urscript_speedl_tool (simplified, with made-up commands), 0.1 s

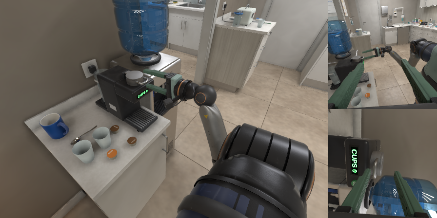R -58 299 506, -79 10 60, -8 -100 5, 50. L -311 79 52, 74 17 65, 66 -1 -75, 80. Camera 1372, 0 66 75, 100 0 0

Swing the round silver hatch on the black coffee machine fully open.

right: speedl(in_tool([0.003, 0.017, 0.040, 0.00, 0.00, 0.00]), a=5)
right: rq_move(95)
left: speedl(in_tool([0.000, 0.000, 0.000, 0.00, 0.00, 0.00]), a=5)
left: rq_move(0)
